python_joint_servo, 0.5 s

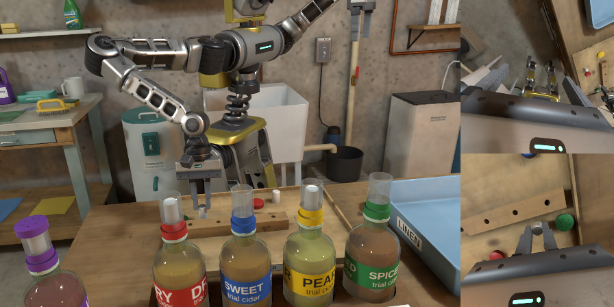R joints 71 118 -111 133 -125 54 82, 185 -464 66, 12 -16 -98, -81 -59 0, 21. L joints 136 33 -105 97 -51 97 -118, 383 128 427, 0 0 -100, 0 -100 0, 110. Torso joints 469. Base. Camera 717 -1050 529, -55 74 -38, 82 57 -5
right.servo_j([1.234, 2.054, -1.938, 2.321, -2.181, 0.940, 1.424])
right.gripper.move(0.021)
left.servo_j([2.375, 0.583, -1.827, 1.699, -0.891, 1.701, -2.068])
left.gripper.move(0.110)
torso.move(0.469)
base.move(0.000, 0.000, 0.000)

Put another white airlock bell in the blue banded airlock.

right.servo_j([1.329, 2.035, -1.587, 2.191, -1.802, 1.227, 1.130])
right.gripper.move(0.015)
left.servo_j([2.374, 0.584, -1.828, 1.702, -0.893, 1.698, -2.067])
torso.move(0.470)
